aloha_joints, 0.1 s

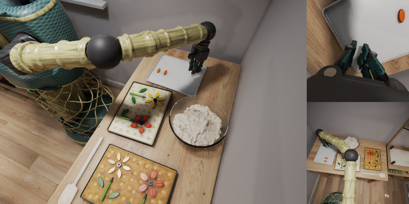R joints 110 10 60 68 -60 -79 11, 879 39 73, -7 -5 -100, -61 79 0, 17. Torso joints 566. Camera 836 -698 802, -15 54 -83, 98 22 -4
[1.921, 0.176, 1.045, 1.192, -1.044, -1.381, 0.193, 0.16, 0.566]

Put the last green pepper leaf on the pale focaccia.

[1.859, 0.058, 1.065, 0.988, -1.055, -1.430, 0.041, 0.16, 0.566]
